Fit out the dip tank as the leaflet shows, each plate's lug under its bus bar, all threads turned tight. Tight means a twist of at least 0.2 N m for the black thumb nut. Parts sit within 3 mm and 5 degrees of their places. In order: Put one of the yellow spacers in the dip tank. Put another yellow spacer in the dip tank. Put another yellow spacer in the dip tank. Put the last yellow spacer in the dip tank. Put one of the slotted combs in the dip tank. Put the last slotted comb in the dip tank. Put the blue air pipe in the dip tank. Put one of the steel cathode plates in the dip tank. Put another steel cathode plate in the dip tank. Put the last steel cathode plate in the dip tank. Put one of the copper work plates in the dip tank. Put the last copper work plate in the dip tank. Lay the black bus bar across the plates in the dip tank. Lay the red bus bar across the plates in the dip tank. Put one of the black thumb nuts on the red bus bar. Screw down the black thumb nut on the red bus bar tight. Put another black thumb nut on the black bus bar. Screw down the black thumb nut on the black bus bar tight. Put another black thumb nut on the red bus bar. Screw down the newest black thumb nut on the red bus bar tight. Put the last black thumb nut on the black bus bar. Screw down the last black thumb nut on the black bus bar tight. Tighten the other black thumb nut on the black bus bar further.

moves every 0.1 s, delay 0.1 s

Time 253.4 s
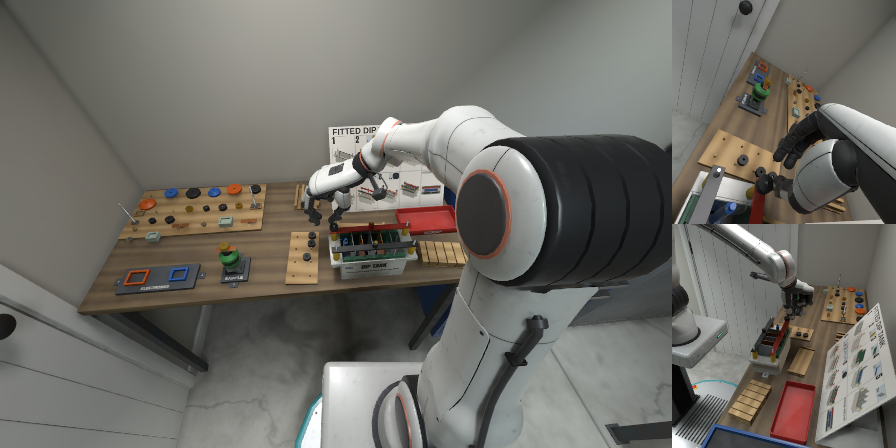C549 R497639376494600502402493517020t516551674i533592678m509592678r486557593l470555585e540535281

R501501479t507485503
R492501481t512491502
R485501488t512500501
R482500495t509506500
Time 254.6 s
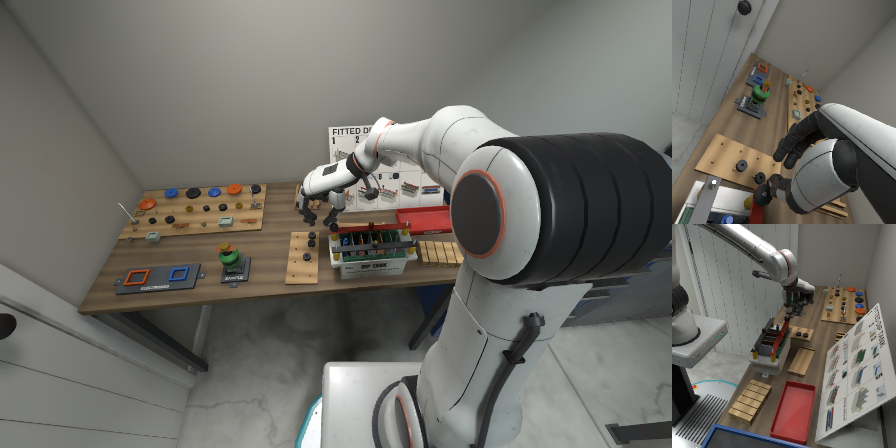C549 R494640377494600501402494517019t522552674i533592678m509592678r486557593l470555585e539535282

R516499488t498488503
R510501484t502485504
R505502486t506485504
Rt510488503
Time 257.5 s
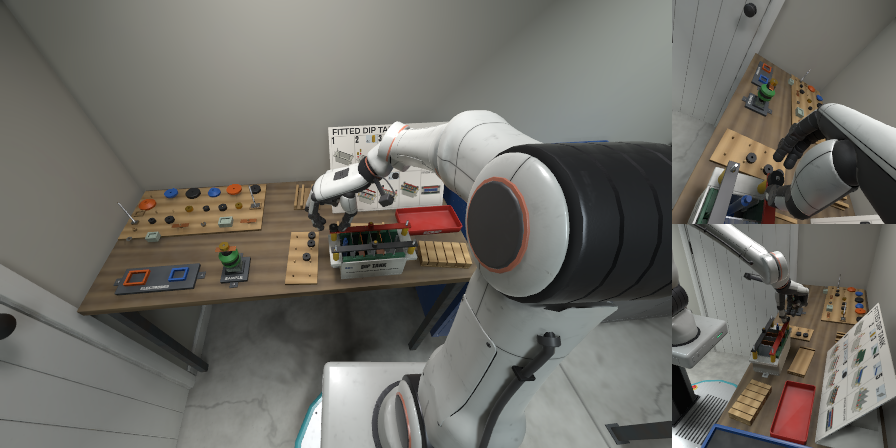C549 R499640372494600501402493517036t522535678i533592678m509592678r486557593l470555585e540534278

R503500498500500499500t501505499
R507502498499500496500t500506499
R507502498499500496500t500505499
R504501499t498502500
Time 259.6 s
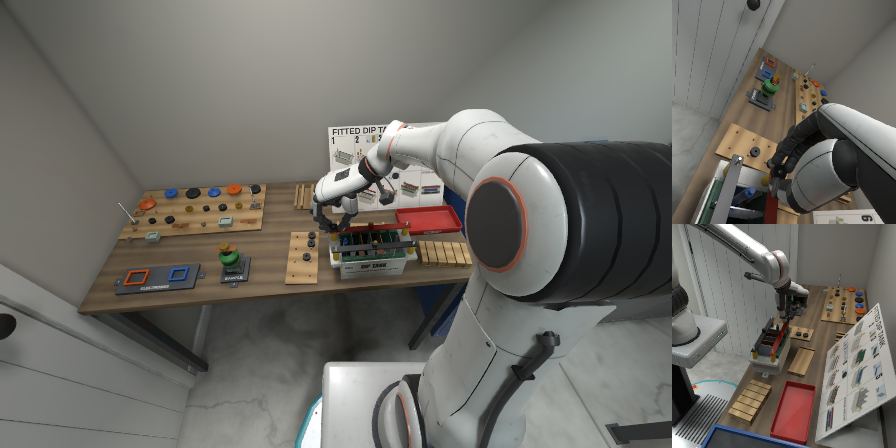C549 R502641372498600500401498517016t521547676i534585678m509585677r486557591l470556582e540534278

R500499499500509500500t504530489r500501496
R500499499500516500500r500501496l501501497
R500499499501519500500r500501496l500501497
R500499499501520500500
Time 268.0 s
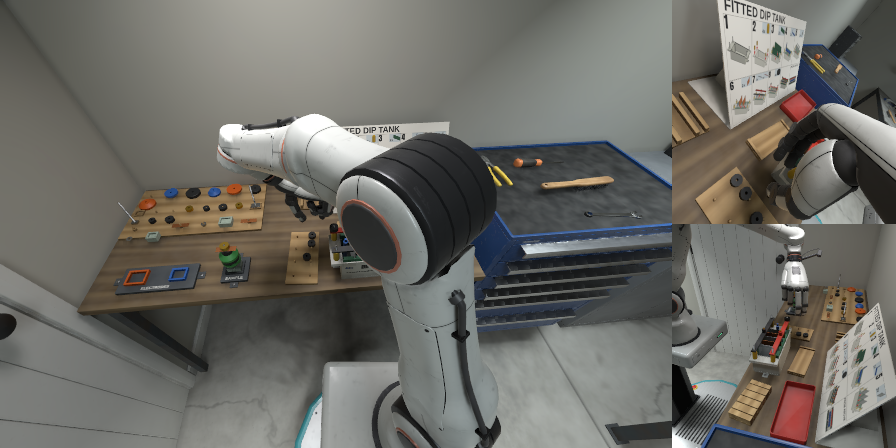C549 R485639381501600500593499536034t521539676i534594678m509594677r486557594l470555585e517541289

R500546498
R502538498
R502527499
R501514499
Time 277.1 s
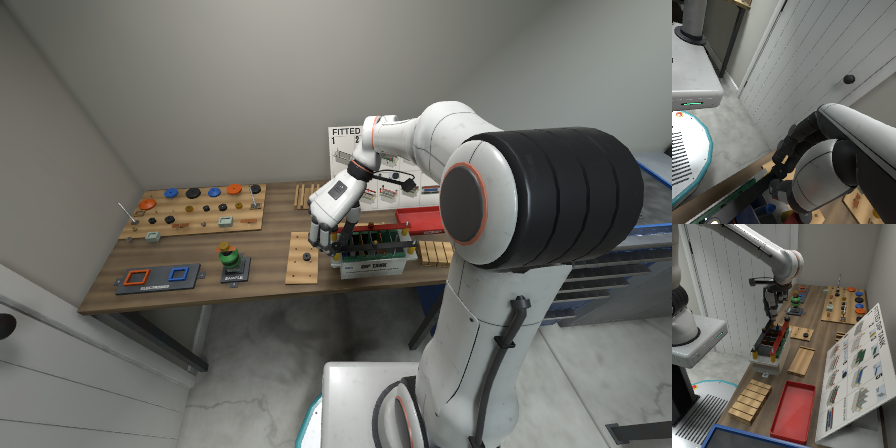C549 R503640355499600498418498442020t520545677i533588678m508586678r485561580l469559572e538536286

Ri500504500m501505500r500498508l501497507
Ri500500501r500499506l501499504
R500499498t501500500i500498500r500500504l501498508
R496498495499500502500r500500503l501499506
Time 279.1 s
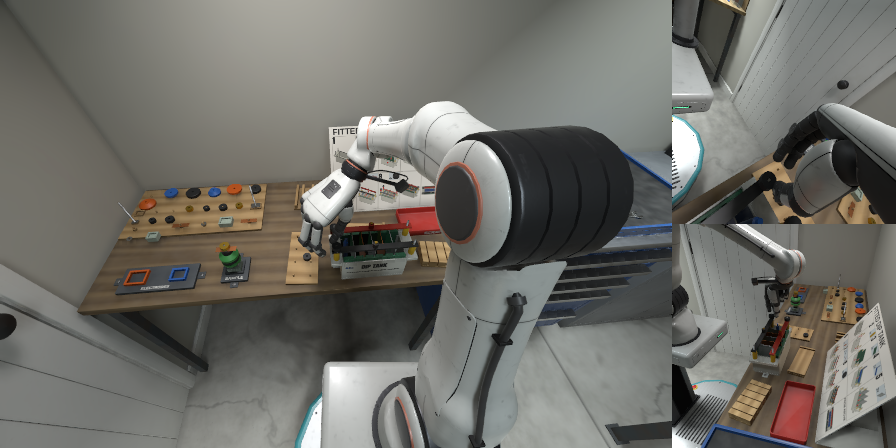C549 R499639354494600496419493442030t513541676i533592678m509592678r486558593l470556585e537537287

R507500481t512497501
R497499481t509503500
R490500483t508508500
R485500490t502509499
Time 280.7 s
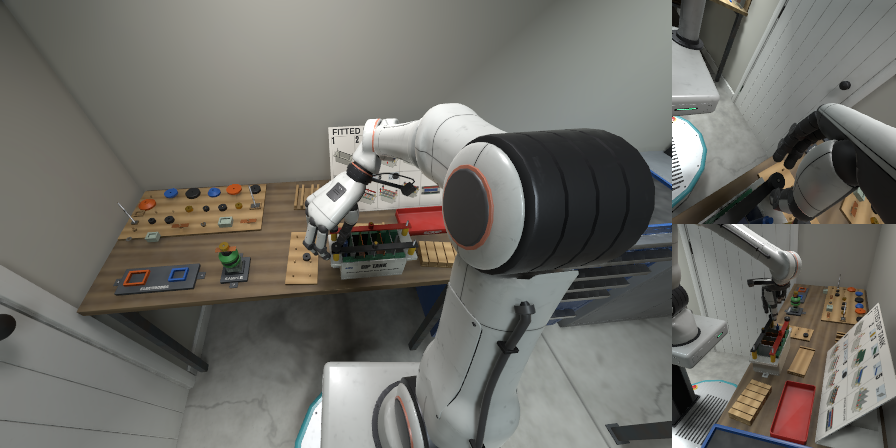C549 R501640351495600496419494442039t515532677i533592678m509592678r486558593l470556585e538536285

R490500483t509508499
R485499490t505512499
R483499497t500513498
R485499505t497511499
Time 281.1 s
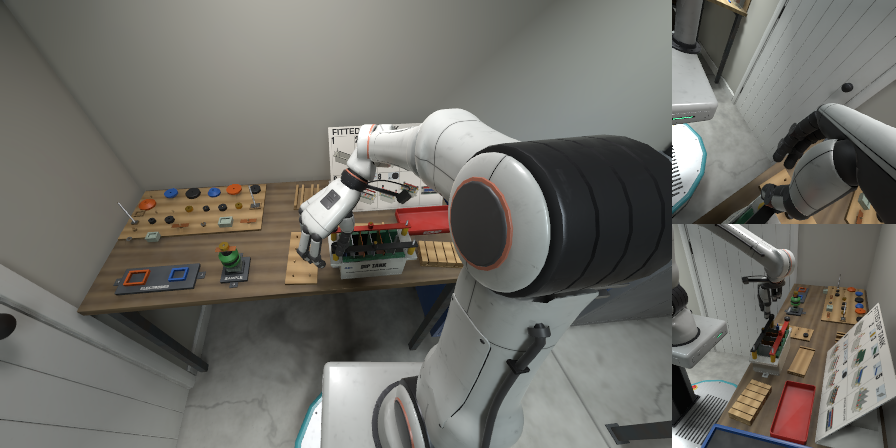C549 R497640346495600496418494443035t529536677i533592678m509592678r486558593l470556585e538535280

R489500512t494507499
R497500515t494502500
R505500515t494499500
R512500512t495495501
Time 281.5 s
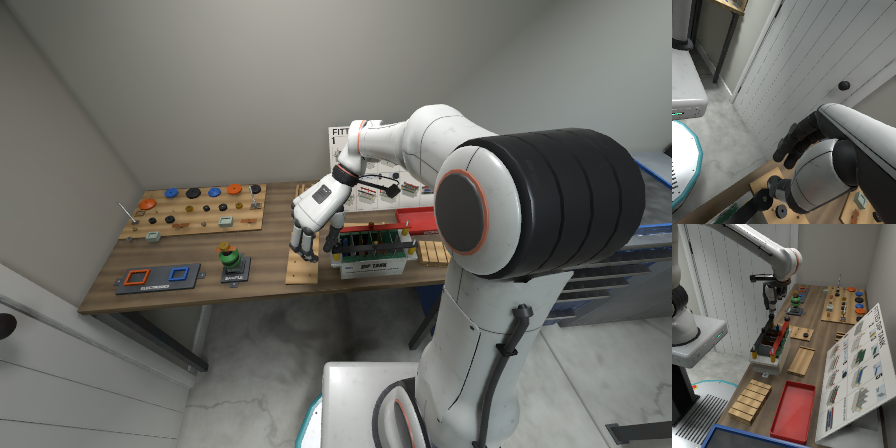C549 R493640351495600496418493442022t523549675i533592678m509592678r486558593l470556585e536536284

R517500508t497492501
R519500502t500488502
R519501494t503486503
R515501486t509486503
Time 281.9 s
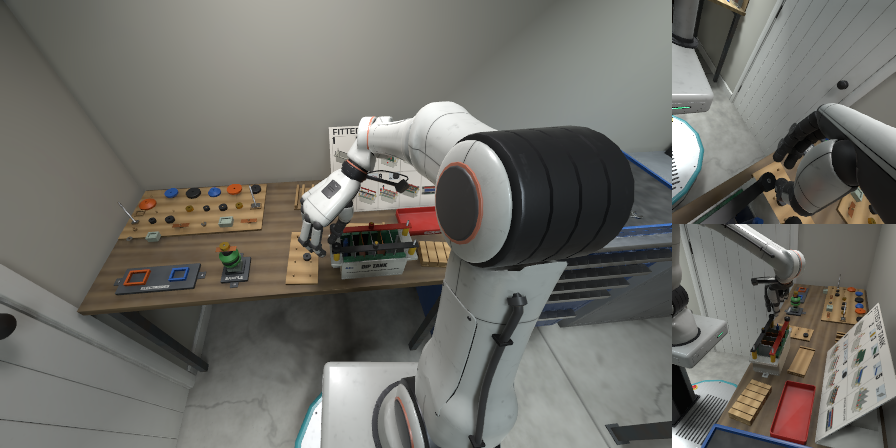C549 R499639354494600496419493442024t511546674i533592678m509592678r486558593l470556585e538537287

R508501481t513492502
R497500481t513501501
R490499484t508506500
R485499490t504510499
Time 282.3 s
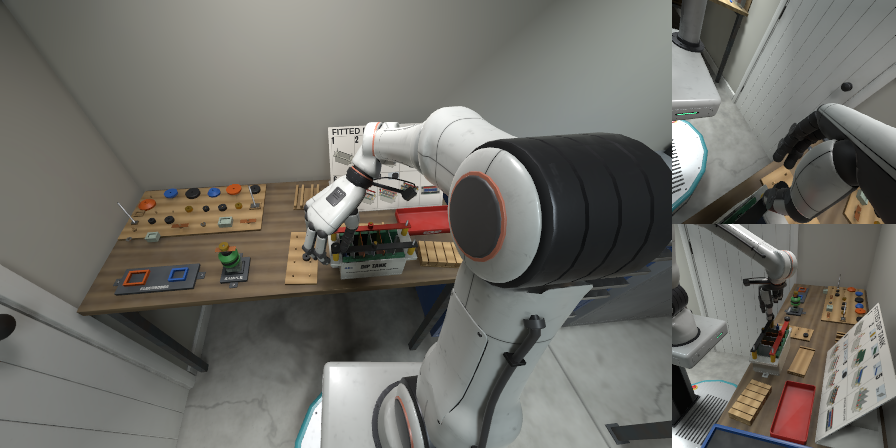C549 R500640348495600497419494442042t524529678i533592678m509592678r486558593l470556585e538535282

R483500496t500512499
R485500504t496511498
R489499511t494508499
R497500515t492503499
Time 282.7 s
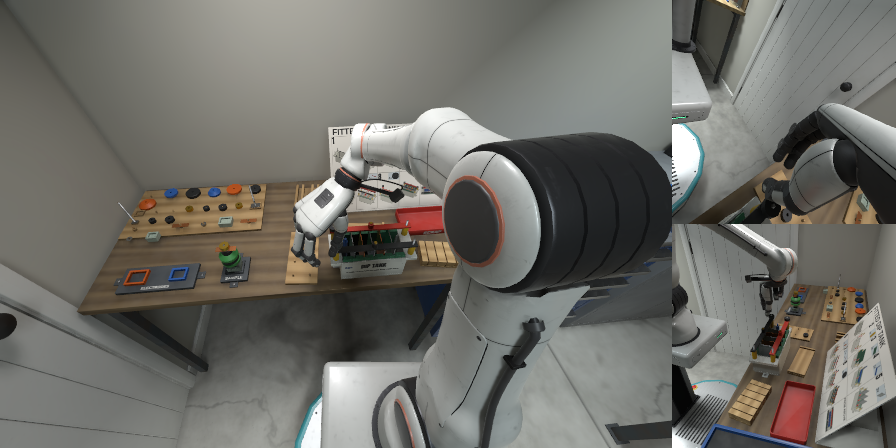C549 R494640348495600496418494443027t529544676i533592678m509592678r486558593l470556585e537535282

R504500516t493499500
R511500513t493495501
R516500508t496492502
R519500501t499489503
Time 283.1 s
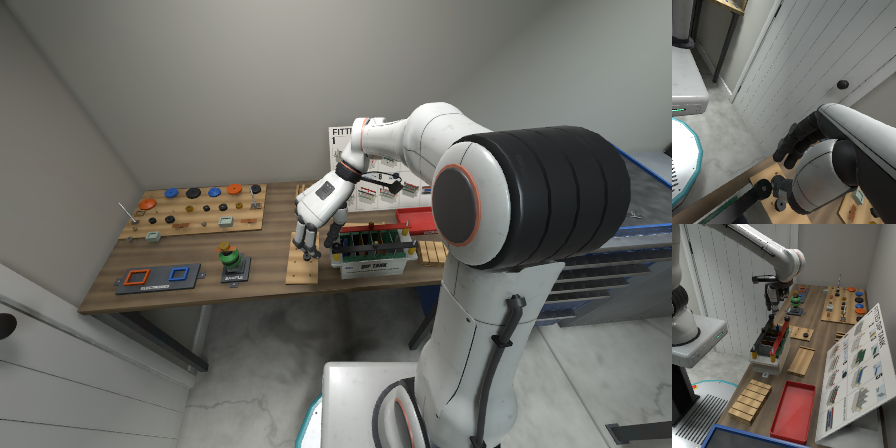C549 R495639354495600496419493442020t518551674i533592678m509592678r486558593l470556585e537537287

R519501495t502487503
R514501494t508486503
Rt512491502
Rt511498501
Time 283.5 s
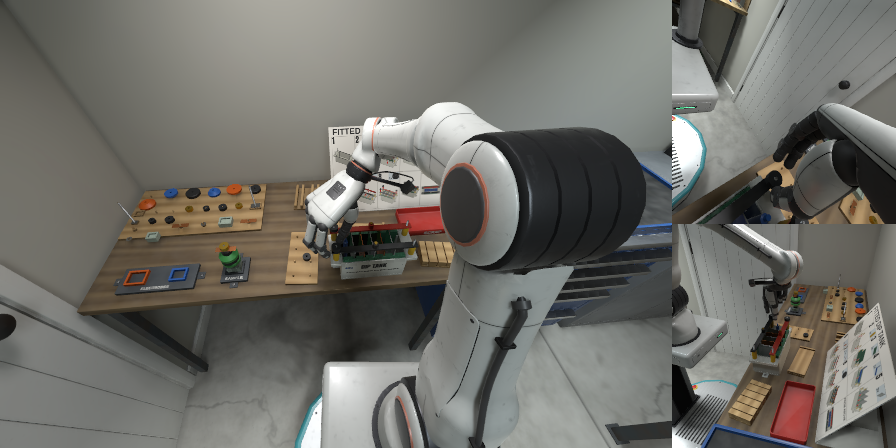C549 R501640353495600496419493442036t516535677i533592678m509592678r486558593l470556585e538536286

Rt507502500
Rt504504499
Rt502506499
R501499498t502507499
R502499499t501508499
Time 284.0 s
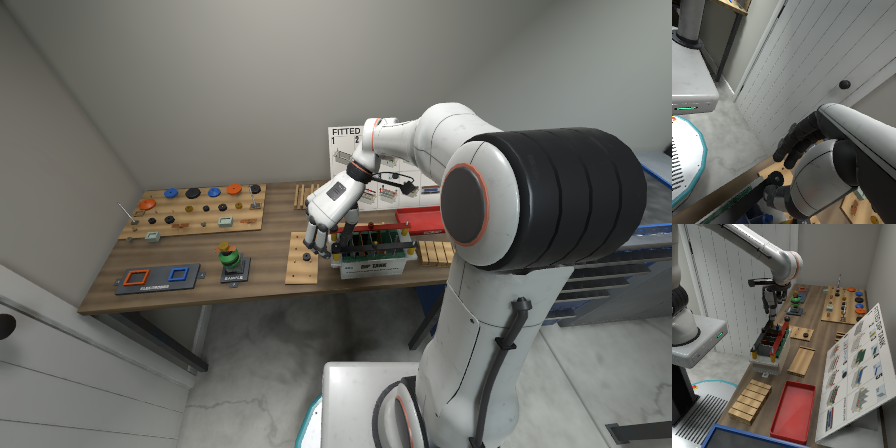C549 R501640353495600496419494442037t524534678i533592678m509592678r486558593l470556585e538536286

R503499495t501509499
R503499487t500509498
R499499481t501509498
R492499480t501510498
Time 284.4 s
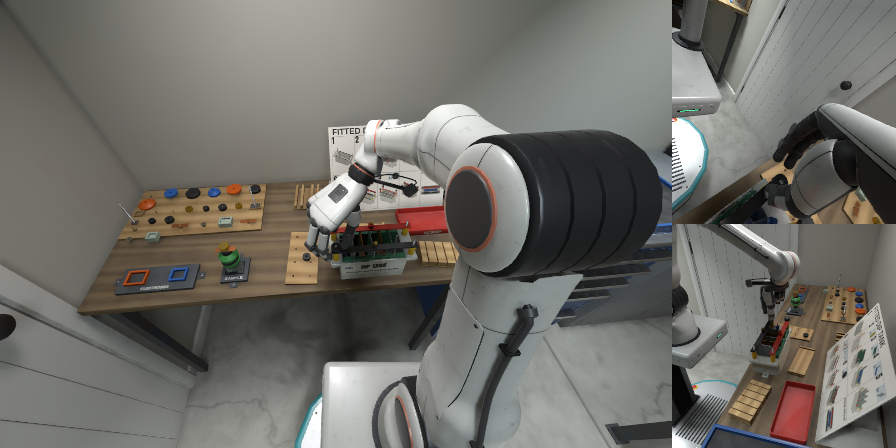C549 R502640350495600496419494442034t523536677i533592678m509592678r486558593l470556585e538536284

R485499485t499510498
R481499493t497508498
R482499502t497502499
R486499509t498496501
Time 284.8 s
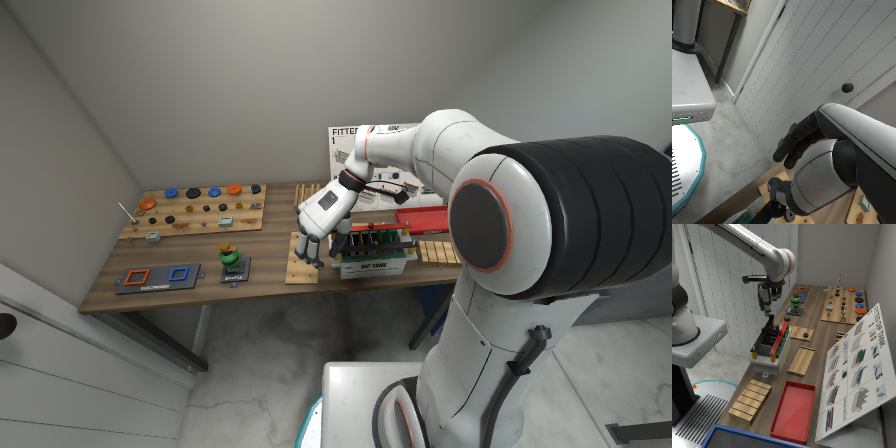C549 R495640346495600496418494442024t523546675i533592678m509592678r486558593l470556585e538534280

R493499515t499494501
R501500518
R509500516
R516500512t500496501
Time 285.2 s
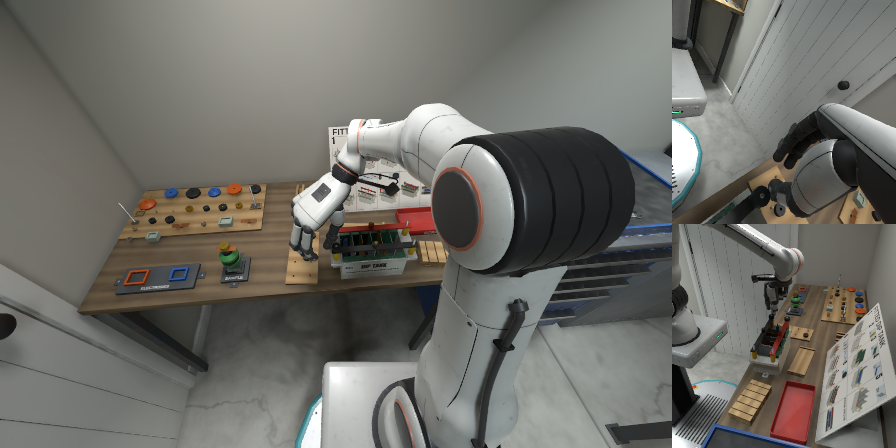C549 R493640353495600496419493442026t521545675i533592678m509592678r486558593l470556585e536536286

R520500504t501494502
R522500496t503493502
R518500488t506493502
R512500481t509497501
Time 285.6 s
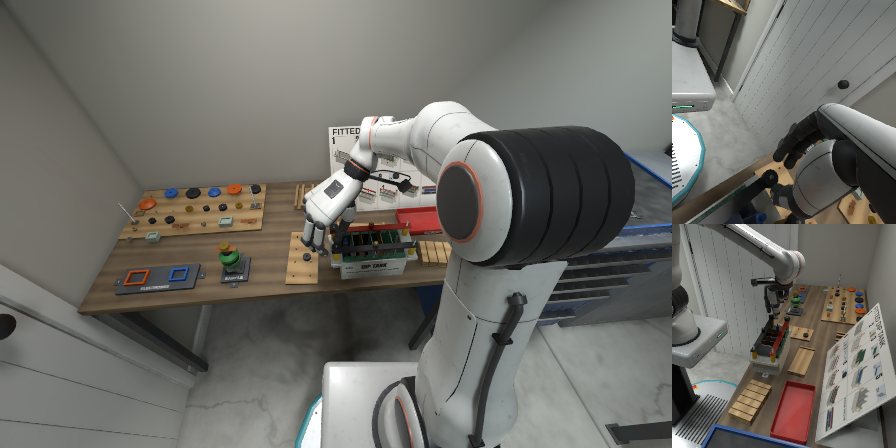C549 R500640354495600496419493442033t516538677i533592678m509592678r486558593l470556585e538537287

R502500478t508502501
R493499479t506505500
R485499485t502506499
R481500492t500506499
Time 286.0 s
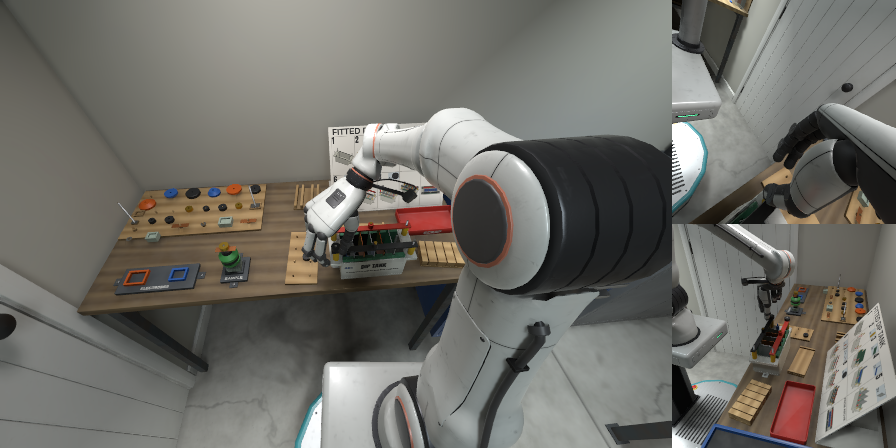C549 R499640346495600496418494442034t525537678i533592678m509592678r486558593l470556585e538535281

R482500502t498504499
R485499510t497502499
R493499516t497500500
R501500518t497499500
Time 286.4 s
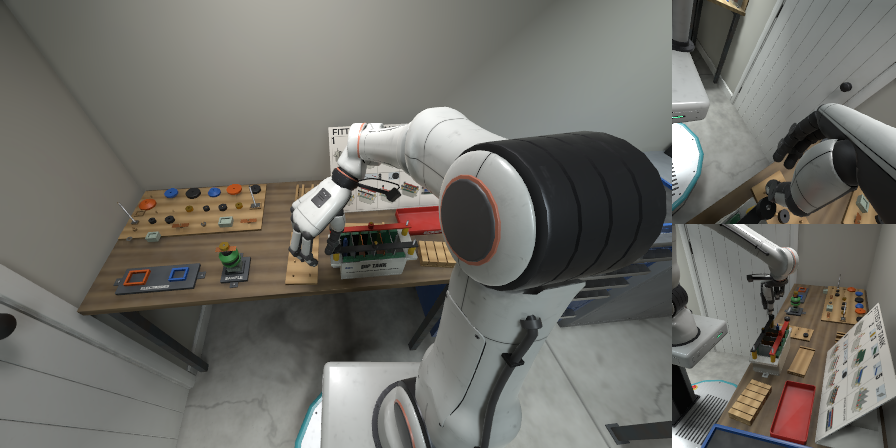C549 R492640349495600496419494442029t524542676i533592678m509592678r486558593l470556585e537535282

R510500517
R517500513t498496501
R521500505t500494501
R522500496t502493501
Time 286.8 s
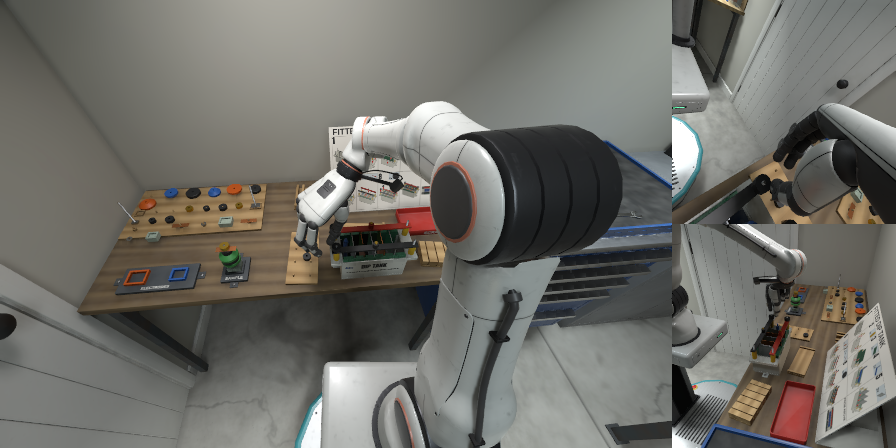C549 R496640355495600496419493442025t518545676i533592678m509592678r486558593l470556585e537537288

R518500492t505492501
Rt509495501
R503499496t507499501
Rt505502500
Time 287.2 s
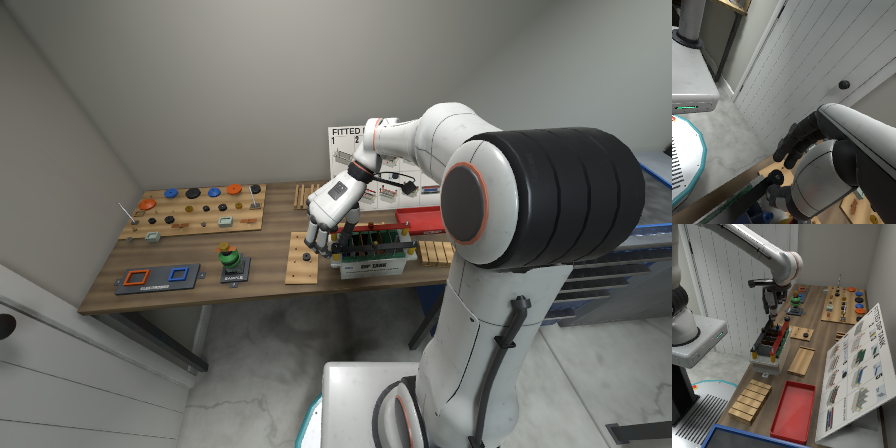C549 R501640354494600496419493442035t521536677i533592678m509592678r486558593l470556585e538536286

Rt503503500
Rt501504500
Rt500504500
Rt499505499
Rt499505499
Rt499506499
Rt499506499
Rt498507499
hold
R502501500502500498500t498507498
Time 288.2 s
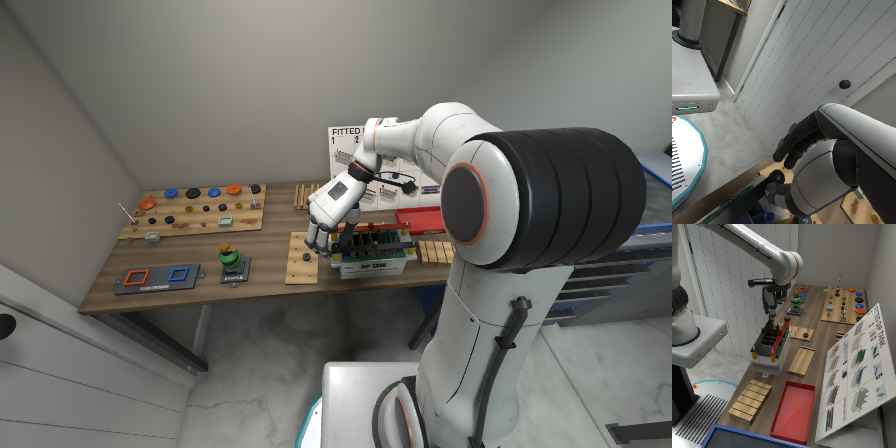C549 R502640353495600496419494442032t523538677i533592678m509592678r486558593l470556585e538536286

R504503502503500496500t498507498
R503502502t498506498
hold
R501500500t499502500
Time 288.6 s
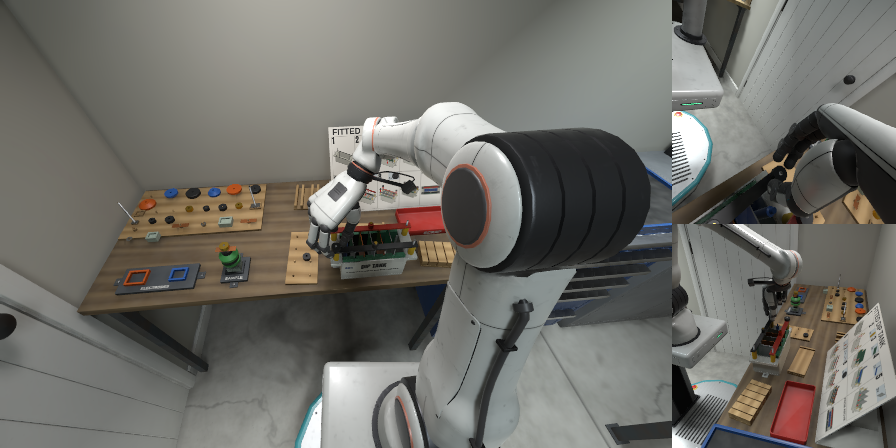C549 R503641354499600498418498442027t522544676i533592678m509592678r486558593l470556585e538536286

Rt499501500
Rt499500500
Rt499499500
R501500500t500498501i500498500m500497500
Ri500496500m500495500
Rt501498501i500496500m500495500
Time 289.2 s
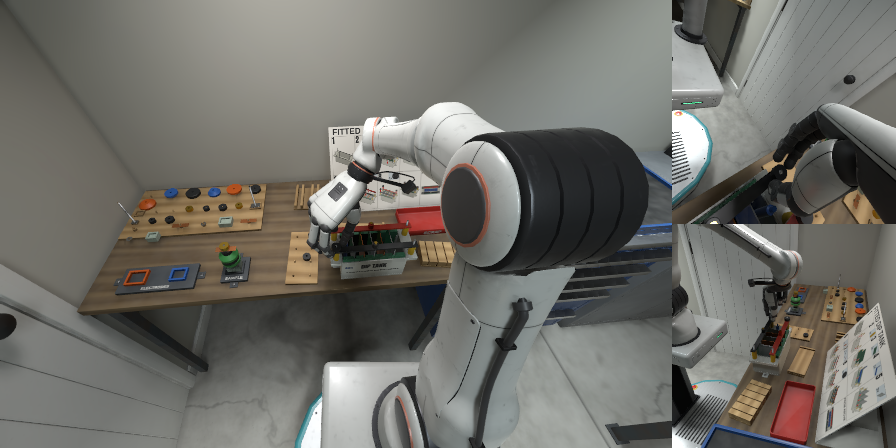C549 R503641355499600498418498442027t521543676i533591678m509591678r486558593l470556585e538536286

R501499499i500496500m500495500
Ri500496500m500495500
Ri500496500m500495500
Ri500495500m500500499
Rt500506499i500499500m500498499l500500499
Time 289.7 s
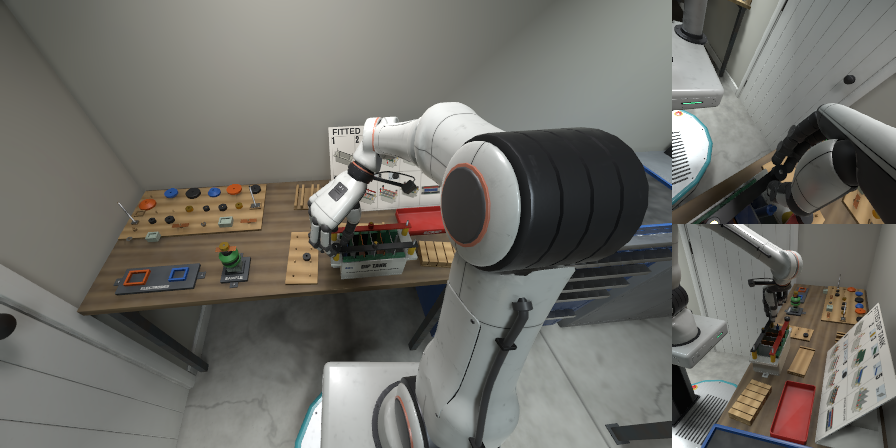C549 R503641355499600498418498442022t521542677i534585678m509585679r486558593l470556585e538536286

Rt501516496i499495498m499493497r500500497l500500497
Rt502526492i498490496m499488495r500500496l501500496
Rt503530489i497485494m499485493r500500496l501501496
Rr500500496l501501496
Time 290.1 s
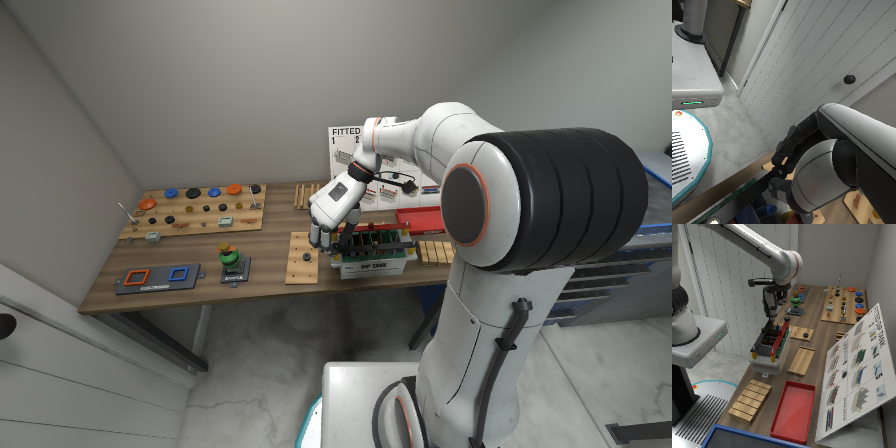C549 R503641355499600499418498442016t521547676i534584678m508584678r486558590l470556582e538536286

R501499499500501500500t503529489i497485494m499484493r500500496l501501496
R501499499500509500500r500501496
R501499499500517500500r500501496l500501497
R501498499501521500500i498485495r500501496l500501497
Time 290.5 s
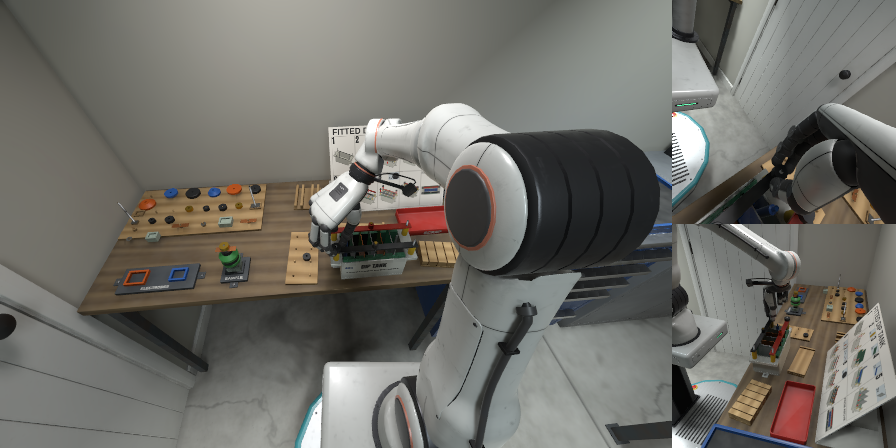C549 R503641355499600498414498450015t519547676i533584677m508584678r486558586l470557577e538536284

R501498499501521500500
R501498499500521500500t510529490r499501497l500501497
R501498499500521500500
R501498499501522500500t515529490i496488495r499502498l500501498
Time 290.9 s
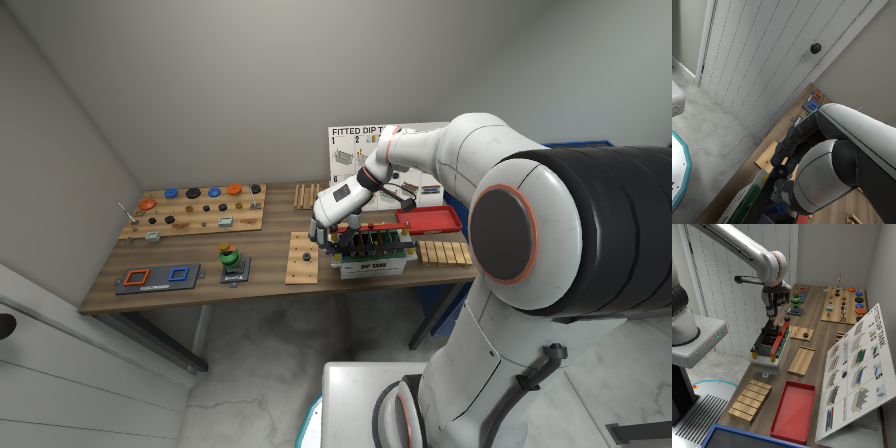C549 R503641354499600499402498479012t512549675i535581677m508584678r486559582l469558574e540534276

R501498499501522500500
R501498500500522500500t521528490m500483491r500502498
R502498500500522500500
R502498499500522500500t526527491i497487495
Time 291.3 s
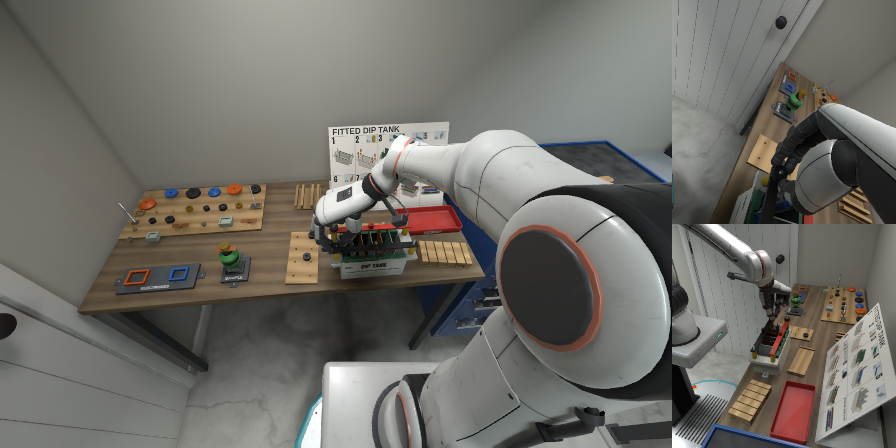C549 R503641355498600500400498506010t507551674i534582677m508583678r486560580l469559573e541532266

R501499496500521500500i496483494m499487494
R500499495500521500500
R500499494500521500500i496481493m499491496
R500499494501521500500
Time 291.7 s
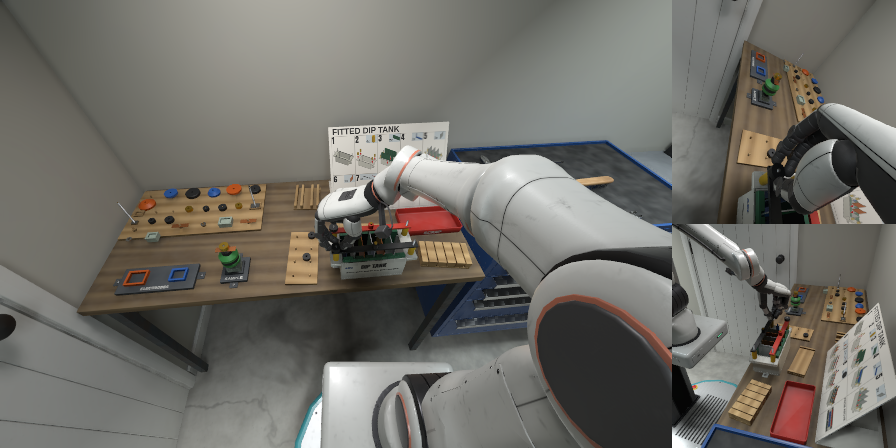C549 R503641355498600500407498537010t515551675i534585678m508578675r486561579l469559572e541532256

R499499495501521499500
R499499495500521499500t520527490i496480492
R498499495500520500500
R498498495500513500500
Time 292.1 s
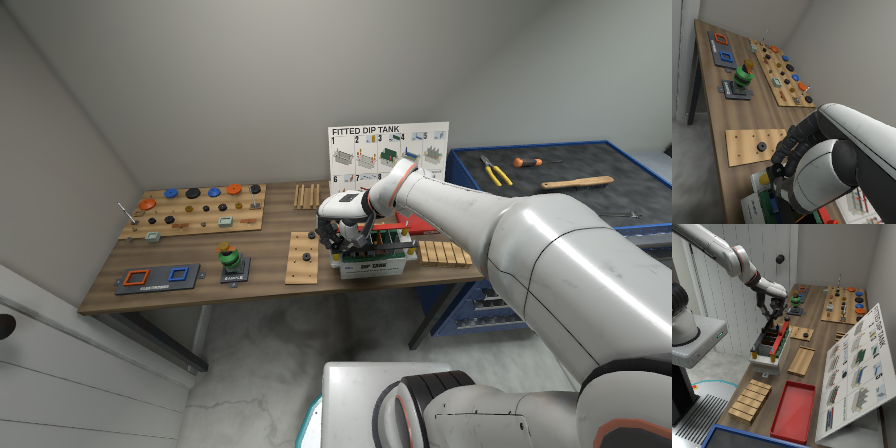C549 R504641355499600501426499567009t515551675i535585678m508578675r486561579l469559572e542533245

Rt521527489i495480492
R498499496
hold
R498499496500501500500
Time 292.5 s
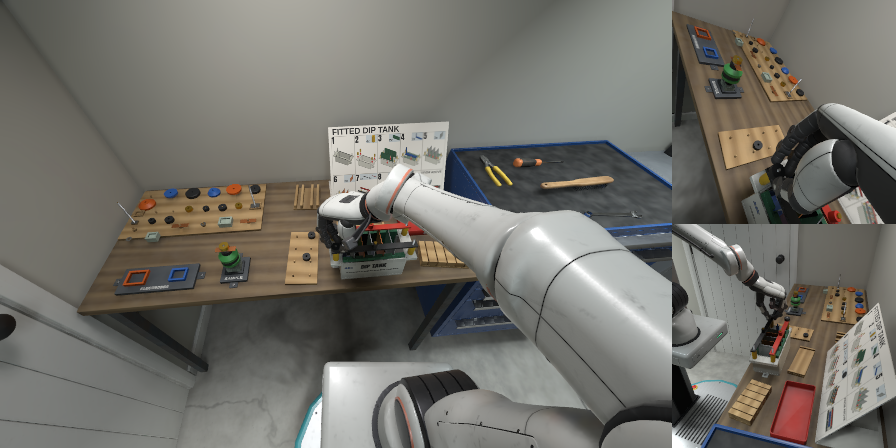C549 R504641355499600501431498572010t516550675i534585678m508578675r486561579l469559572e543534241

R498499495500507500500
R498499495499513500500t521528489i495478492m500493497
R497499495499516500500
R497499495500517500500
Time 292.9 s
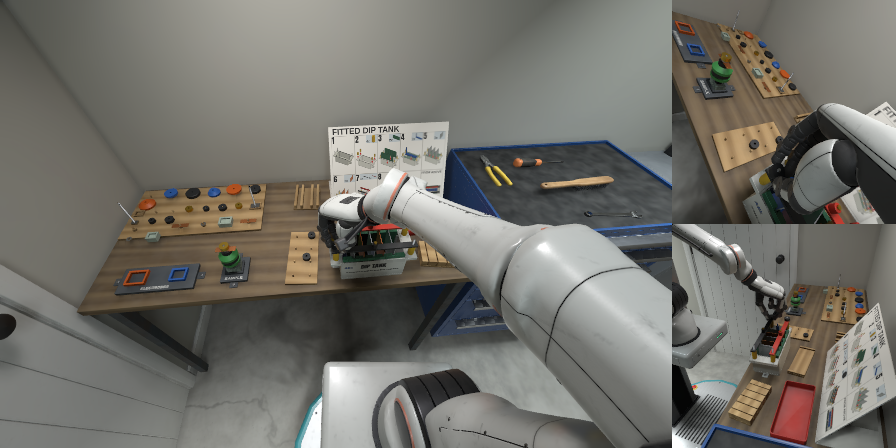C549 R504641355499600501441498581010t516550675i534586678m508578676r486561579l469559572e544534239

R497499496500517500500
R497499496499516499500
R497499497500511499500
R497499497t508526490i498483494m500490495
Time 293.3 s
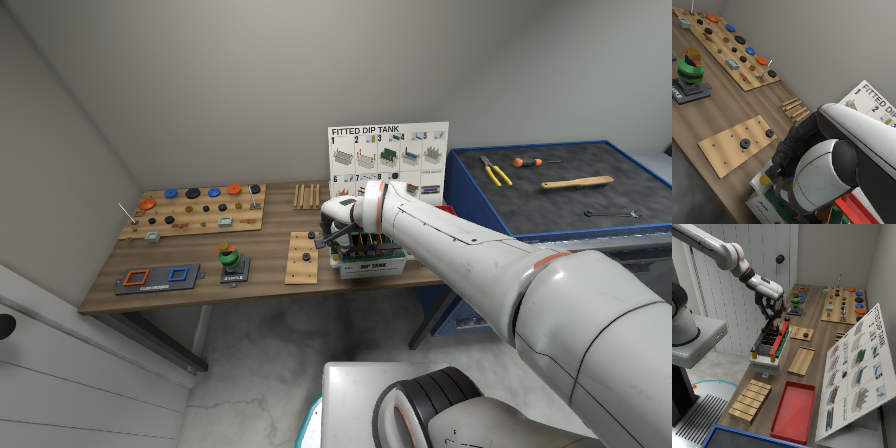C549 R504641354499600502461498592010t516550675i533586678m508578676r486561579l469559572e547536235

hold
hold
Rt507516495i497491497m500494497
R497499497499500500500t502502500i499499500m500499500
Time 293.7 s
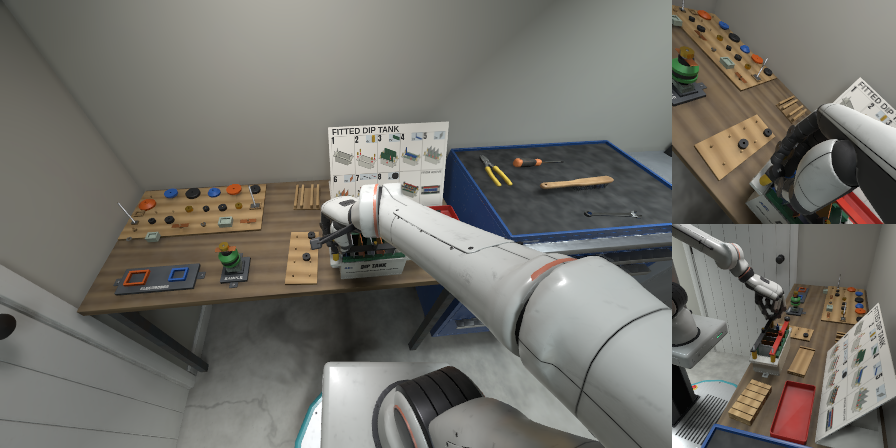C549 R504641354499600502463498593009t513551674i535585678m508579676r486561579l469559572e548536234

Rt501499500i499501500m500501500
Rt502498500i500502500m500501500
Rt502498500i500502500m500501500
Rt502498500i500503500m500502500
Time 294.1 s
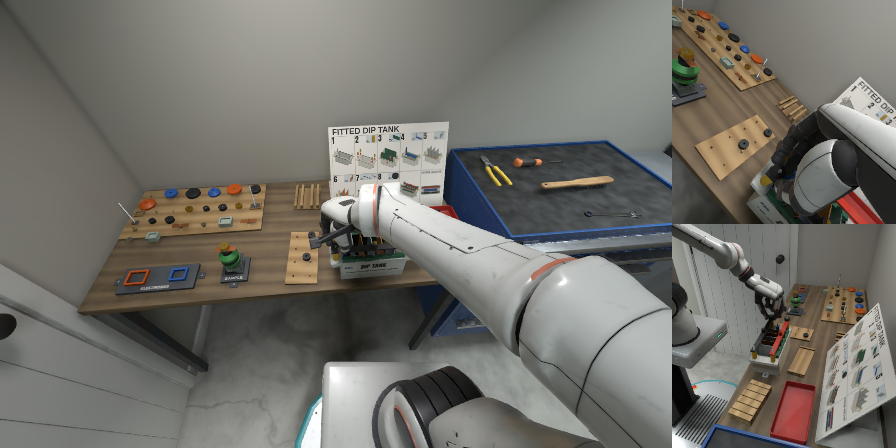C549 R503641354499600502464498593014t513548675i535587678m507581677r486561579l469559572e548536234

Rt504492501i499507500m501510500r500498503l501498503
Rt506489501m502514500r500499505l500499505
Rt506492502m502514501r500496507l501496506
Rt504497501i500501500m501507501r500498508l501498507
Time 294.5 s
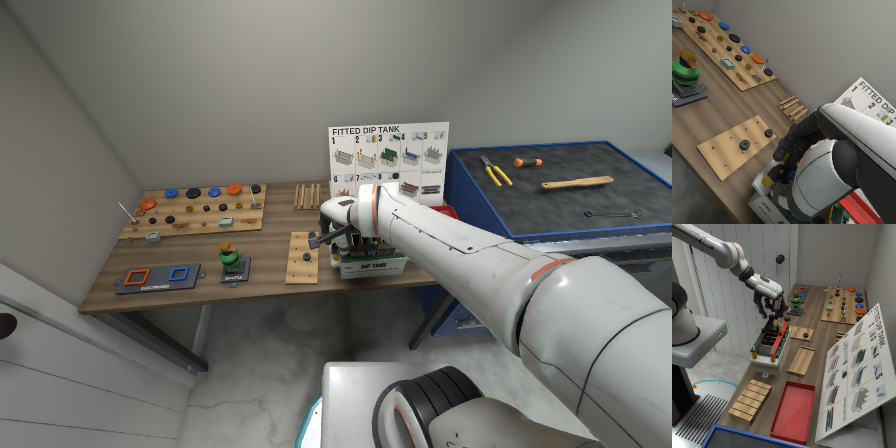C549 R503641354499600502464498593032t518539676i534594678m508592677r486559583l469558576e549536234

R501497500m500500501r500500505l500500505
R501489500t501501500r500501505l501500505
R500483500r500500503
R498485499499498500500r500500503l501500502
